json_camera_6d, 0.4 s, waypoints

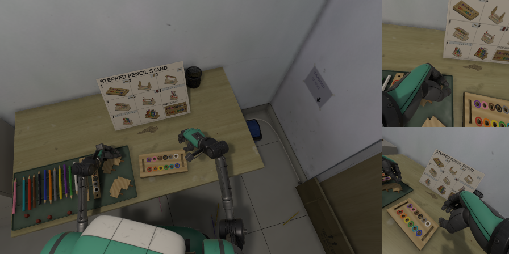R -31 77 1065, -34 42 84, -45 -86 24, 21, tips 16 29 123, 21 65 125, 4 65 125, -12 66 122, -28 68 109. L -338 124 1144, 61 20 77, 54 60 -59, 0, tips 15 -37 125, 16 -56 125, 6 -44 74, -10 -41 66, -22 -39 60. Base. Camera 1937, 1 -44 -90
{"right": {"position": [-0.031, 0.077, 1.065], "rotation": [-0.823, 0.300, -0.482, -0.453, -0.859, 0.240], "gripper": 0.021, "thumb": [0.016, 0.029, 0.123], "index": [0.021, 0.065, 0.125], "middle": [0.004, 0.065, 0.125], "ring": [-0.012, 0.066, 0.122], "little": [-0.028, 0.068, 0.109]}, "left": {"position": [-0.338, 0.124, 1.144], "rotation": [0.574, -0.777, -0.260, 0.544, 0.599, -0.587], "gripper": 0.000, "thumb": [0.015, -0.037, 0.125], "index": [0.016, -0.056, 0.125], "middle": [0.006, -0.044, 0.074], "ring": [-0.010, -0.041, 0.066], "little": [-0.022, -0.039, 0.060]}, "base": [0.000, 0.000, 0.000]}

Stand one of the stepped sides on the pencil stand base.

{"right": {"position": [-0.031, 0.077, 1.065], "rotation": [-0.823, 0.300, -0.482, -0.453, -0.858, 0.240], "gripper": 0.020, "thumb": [0.015, 0.030, 0.123], "index": [0.021, 0.064, 0.125], "middle": [0.004, 0.066, 0.125], "ring": [-0.012, 0.067, 0.122], "little": [-0.028, 0.068, 0.109]}, "left": {"position": [-0.344, 0.128, 1.148], "rotation": [0.602, -0.763, -0.234, 0.557, 0.611, -0.562], "gripper": 0.011, "thumb": [0.015, -0.026, 0.125], "index": [0.015, -0.068, 0.125], "middle": [0.006, -0.044, 0.074], "ring": [-0.010, -0.041, 0.066], "little": [-0.021, -0.039, 0.060]}, "base": [0.000, -0.001, 0.000]}
